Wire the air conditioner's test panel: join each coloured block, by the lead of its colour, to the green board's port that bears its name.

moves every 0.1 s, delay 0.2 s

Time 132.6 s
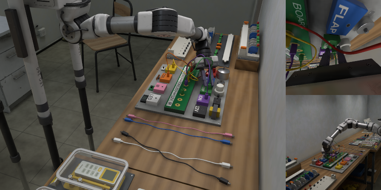C533 R574659507513576436598499518022e518577478

R501466523504505501500
R510471514508509501500
R522486495514515501500
R529499481517519501504
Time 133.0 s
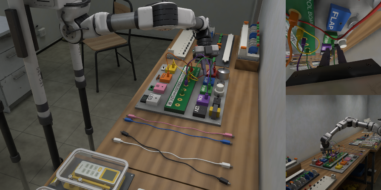C533 R574647516509579439599499514022e518573482

R532502477518521500500
R531501477519521498500
R529500474519520496500
R525501471518520495500
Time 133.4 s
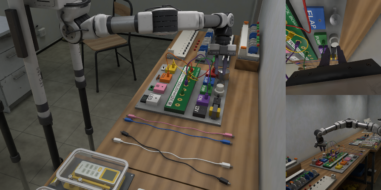C533 R586645508494592460599500485022e518576479

R522501470517520493500
R515501468517520492500
R506500465516521491500
R498500463516521490500
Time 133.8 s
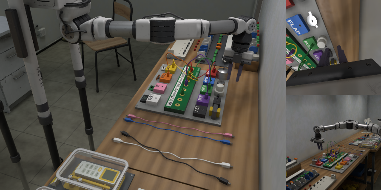C533 R597645495494599488590500456026e516581472

R492500464515520488500
R488501465514520487500
R485501466513520487500
R483500466512521486500
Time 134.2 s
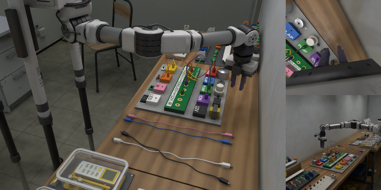C533 R596645481508599508575500433026e505584452

R481500467511521485500e443516456
R480499467510520484500
R480500467509520484500
R480500466507520483500
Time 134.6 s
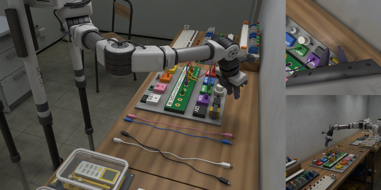C533 R587645465537591520547500412026e482589431

R480500466506521482500
R480500466504521482500
R481500467503521482500
R482506470502519483500
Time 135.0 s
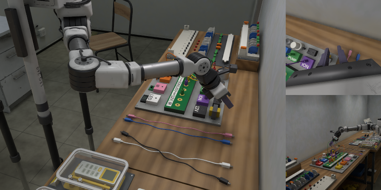C533 R578645450564576512518500402026e457596420

R485517474501516485500
R490524482500511490500
R496526492499505495500
R500519498
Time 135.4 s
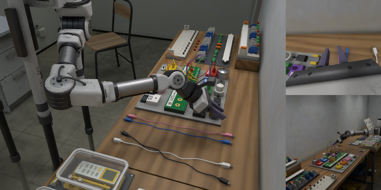C533 R571649438581559495492502400026e437610419

R500509500
hold
hold
hold
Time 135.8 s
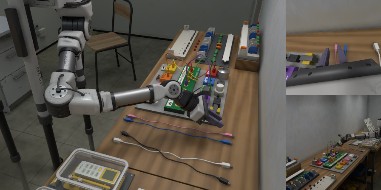C533 R570656437582556492490501401026e434620422

R505505498
R510509497
R515512496
R518514494
R515519495499500501500
